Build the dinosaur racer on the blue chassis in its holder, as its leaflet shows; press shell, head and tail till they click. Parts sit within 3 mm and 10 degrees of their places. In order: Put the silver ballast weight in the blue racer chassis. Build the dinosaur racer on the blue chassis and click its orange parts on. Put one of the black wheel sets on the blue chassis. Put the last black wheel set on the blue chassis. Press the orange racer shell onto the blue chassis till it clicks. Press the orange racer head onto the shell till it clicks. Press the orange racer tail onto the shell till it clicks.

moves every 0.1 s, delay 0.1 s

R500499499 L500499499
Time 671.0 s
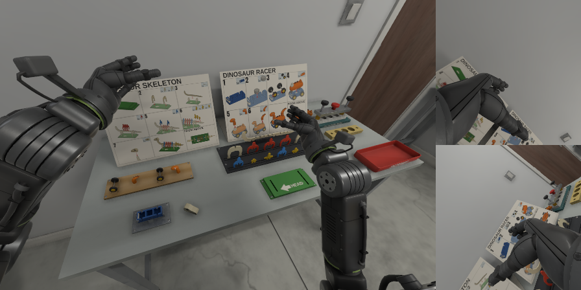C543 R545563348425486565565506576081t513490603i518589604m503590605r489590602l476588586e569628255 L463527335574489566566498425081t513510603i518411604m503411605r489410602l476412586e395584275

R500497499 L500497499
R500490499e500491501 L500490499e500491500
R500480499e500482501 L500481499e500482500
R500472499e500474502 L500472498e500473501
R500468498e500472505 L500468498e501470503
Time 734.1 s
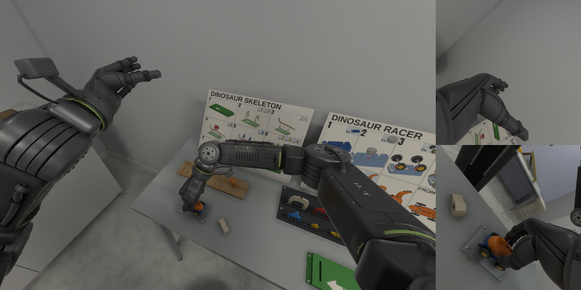C543 R478633322480597513456502410023t512519605i519555605m505556605r492536547l482535543e563578315 L463528335574489566566498425081t513510603i518411604m503411605r489410602l476412586e395585274

hold
R501501499
R501502499
R501504499
R500505499e497500501
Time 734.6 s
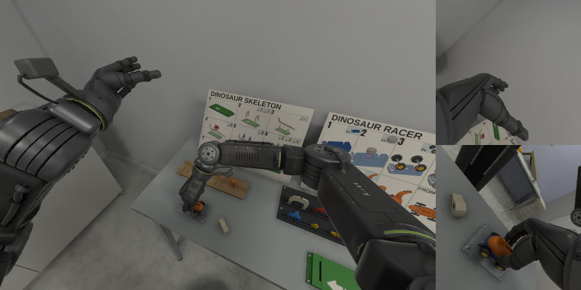C543 R478633322480597513456502410023t512519605i519555605m505555605r492536547l482535543e563579315 L463528335574489566566498425081t513510603i518411604m503411605r489410602l476412586e395585274

R500506499
R500506499
hold
Rt503519495i499490497m500495499
R501503499
R501500499
R501497500
R500495500
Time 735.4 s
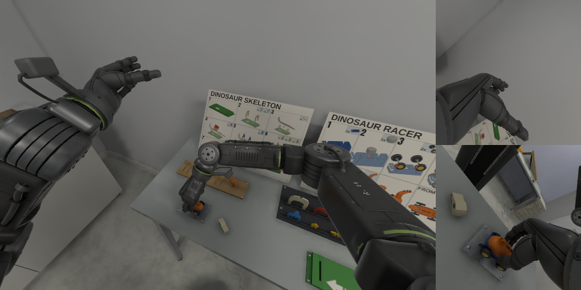C543 R478633322479597513456503410023t511519605i519555605m505555605r492536547l482535543e563578315 L463527335574489566566498425081t513510603i518411604m503411605r489410602l476412586e395585275

R500495499
R500495499
hold
R501498499
hold
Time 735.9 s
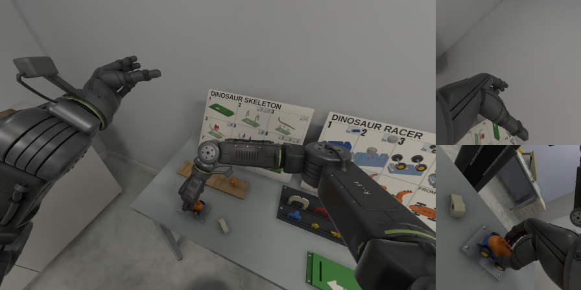C543 R477632322480597513456502410023t512519605i519555605m505556605r492536547l482535543e563577315 L463527335574489566566498425081t513510603i518411604m503411605r489410602l476412586e395584274

hold
hold
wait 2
R501502499t501510498i500494499m500497499
R501504499t501500500i500499500m500499500
R501504499t500499500i500501500m500501500
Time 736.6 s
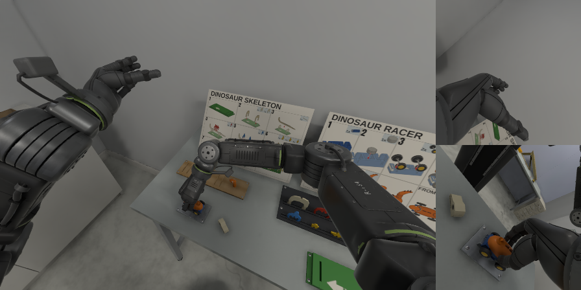C543 R478632321480597513456502410024t512519605i520556606m505556606r492536547l482535543e563577315 L463527335574489566566498425081t513510603i518411604m503411605r489410602l476412586e395585274

Rt500498500i499501500m500502500
Rt500499500i500502500m500503500
R501498499t500498500i500503500m500503500
R501488498t500493500i500509500m500509500r500498502l500500502
R503477498t500494500r500497503l500499502
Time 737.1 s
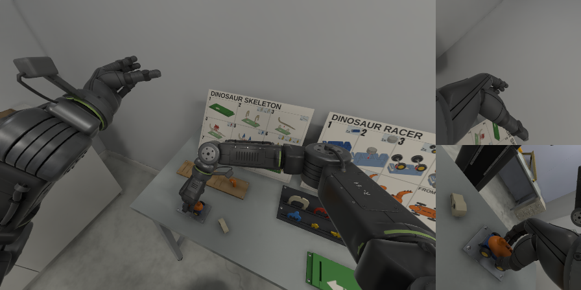C543 R478633321480597513456502410031t512516605i519559606m505560606r492536547l482535543e563578315 L463527335574489566566498425081t513510603i518411604m503411605r489410602l476412586e395585274

R505469498500502499500t500497500i500506500r500499505l500498505
R507469500499506498500r500500504l500499503
R509476503498512496500r500500503e510483502
R511486507498518494500l501500501
R512492509498521493500r500500503l501500503
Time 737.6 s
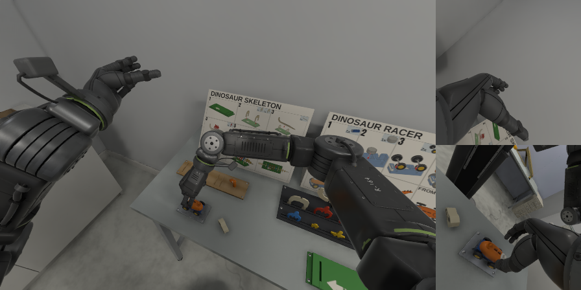C543 R480622322484598513448503415043t512511605i519566606m505567606r492534553l482533547e567573316 L463527335574489566566498425081t513510603i518411604m503411605r489410602l476412586e395585274

R512494510498523493500r500500502l500500501
R513494510498523493500l500500502
R513495510498523493500r500500501
R513495510497523492500
R513494510498523492500
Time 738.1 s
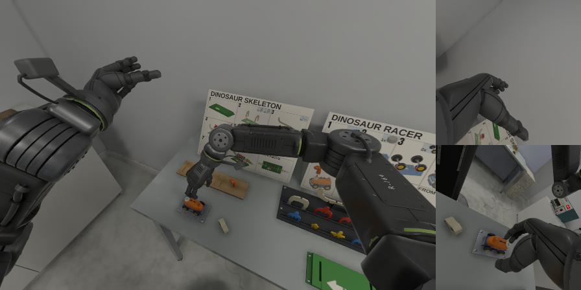C543 R486620326499599513423507436043t512511605i519567606m505567606r492534555l482533550e572568315 L463528335574489566566498425081t513510603i518411604m503411605r489410602l476412586e395585274

R513494510498523492500e509487499
R513495510498523493500e508487499
R513495510498523493500
R513495511498523494500
R514495511499523496500
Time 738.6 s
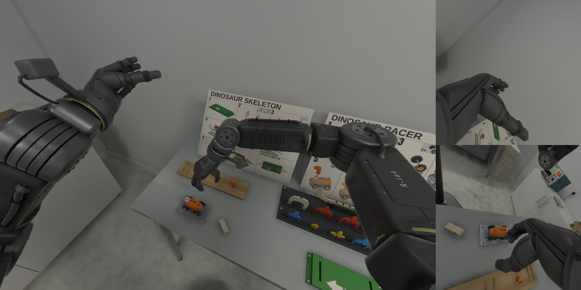C543 R492618331514599507407515466043t512511605i519567606m505567606r492534556l482533550e576563314 L463528335574489566566498425081t513510603i518411604m503411605r489410602l476412586e395585274

R515495511500524498500
R515496511500524499500
R515496510501524500500
R515496511501524500500
R515496511501524501500e515494493
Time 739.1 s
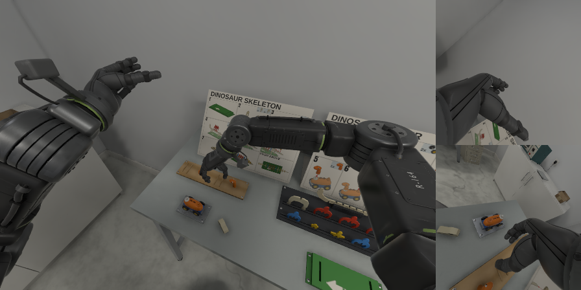C543 R498616336518598501402518501043t512511605i519567606m505567606r492534556l482533550e582560312 L463528335575489566566498425081t513510603i518411604m503411605r489410602l476412586e395585274

R515496511500524501500e513492494
R515496511500524500500e512495494
R515496511501524500500e511497494
R515496511501524500500e511496494
R515497511501524501500
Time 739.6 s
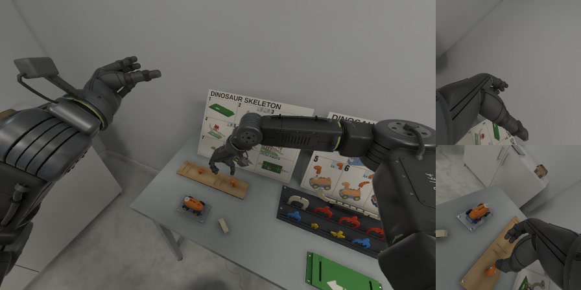C543 R505614341516599495408517536043t512511605i519567606m505567606r492534556l482533550e588558309 L463528335574489566566498425081t513510603i518411604m503411605r489410602l476412586e395585274

R516497511500524503500
R515497510500523505500
R516498510500523507500
R516498510500523508500
R516498510500523508500
